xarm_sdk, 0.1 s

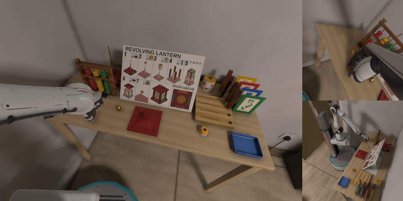R 506 0 31, -1 -1 -100, 92 38 -1, 14, tips 21 48 176, 34 84 178, 9 84 178, -14 61 79, -31 59 72. Camera 107 -293 622, 66 -1 -75, 2 -100 3
arm.set_servo_cartesian([505.7, 0.5, 31.4, -179.5, 0.3, 112.6])
arm.set_gripper_position(89)
arm.move_thumb(21.3, 48.3, 175.7)
arm.move_index(33.9, 84.1, 177.6)
arm.move_middle(8.6, 83.8, 177.8)
arm.move_ring(-14.2, 60.7, 79.4)
arm.move_little(-31.0, 59.3, 72.2)

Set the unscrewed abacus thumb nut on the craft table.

arm.set_servo_cartesian([506.0, 0.8, 26.1, -179.9, 0.4, 112.5])
arm.set_gripper_position(2)
arm.move_thumb(22.5, 60.4, 172.3)
arm.move_index(32.4, 77.0, 175.1)
arm.move_middle(8.4, 77.2, 175.1)
arm.move_ring(-14.4, 60.5, 79.2)
arm.move_little(-30.1, 59.0, 73.0)
